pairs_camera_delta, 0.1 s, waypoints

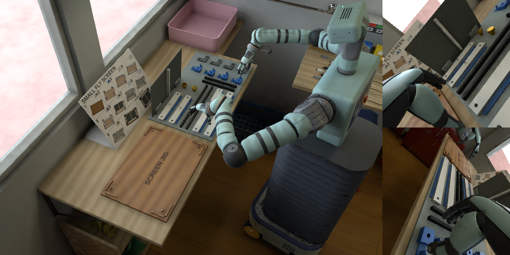R 287 -307 1989, -6 61 79, -72 52 -46, 46, tips 13 10 104, 18 69 106, 3 69 105. L 44 -46 1716, -8 61 79, 81 50 -30, 81, tips 13 10 103, 18 -89 104, 3 -90 105. Base. Camera 1384, 0 -66 -75

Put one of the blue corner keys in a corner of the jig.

R: position x=-13 y=+13 z=+14 rotation rx=+0.5 ry=-8.9 rz=-9.1 thumb thumb_x=+0 thumb_y=+0 thumb_z=+0 index index_x=+0 index_y=+0 index_z=+0 middle middle_x=+0 middle_y=+0 middle_z=+0 | L: position x=+0 y=+0 z=+0
